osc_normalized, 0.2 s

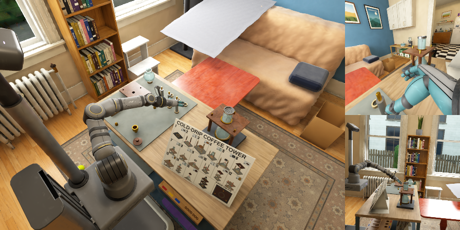R 619 182 167, 72 26 -65, 35 -94 0, 72, tips 12 -3 105, 18 81 106, 3 81 105. Base. Camera -29 -431 1063, 46 47 -75, 70 -71 -1

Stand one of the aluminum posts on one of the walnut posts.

[-0.008, 0.052, -0.034, 0.007, -0.016, -0.022, -0.79, 0.000, 0.000, 0.000, 0.000, 0.000, 0.000, 0.000, 0.000, 0.000, 0.000, 0.000, 0.000]
